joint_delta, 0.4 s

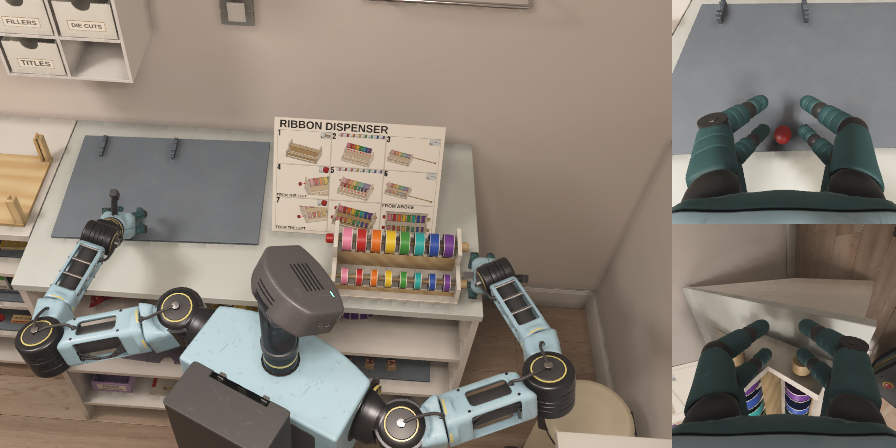R joints 106 51 -117 97 -97 41 25, 613 -202 62, 53 25 -81, -73 -35 -59, 30, tips 19 -23 131, 19 23 132, -19 23 131, -19 -22 131. L joints 102 135 -109 116 -115 34 -74, 344 635 61, 71 34 -62, 43 -90 0, 32, tips 19 24 131, 19 -24 131, -19 -24 131, -19 24 131. Torso joints 569. Base. Camera -501 -384 1544, 57 29 -77, 48 -88 2

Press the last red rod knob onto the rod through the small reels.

R501500501501501501503499t500500500i500500500m500498500r500500500 L511498460488472473510497t500499500i500501500m500501500r500498500 B500500500
